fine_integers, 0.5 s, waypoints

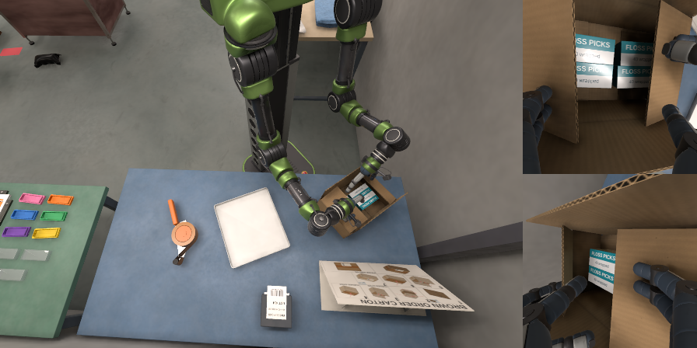R 583 -83 949, 20 68 -71, 15 -73 -66, 54, tips 0 -36 146, 12 35 147, -12 35 146. L 514 7 953, 13 -24 -96, -6 -97 23, 126, tips 0 72 146, 12 -74 145, -12 -76 145. Base. Camera 597 -550 1910, -35 23 -91, 59 81 -3
58296,-8269,94882,-23771,-840,-3079,5429,0,-3617,14553,1151,3534,14670,-1151,3510,14599,51402,733,95296,28983,-709,2007,12610,0,7186,14556,1152,-7388,14541,-1152,-7591,14456,0,0,0

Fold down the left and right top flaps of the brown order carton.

58232,-7955,93081,-23706,-715,-3098,5346,0,-3644,14556,1152,3519,14713,-1151,3452,14699,51868,-1576,89447,31124,-571,2248,11032,0,7192,14558,1152,-6682,14744,-1152,-6342,14880,2,5,1
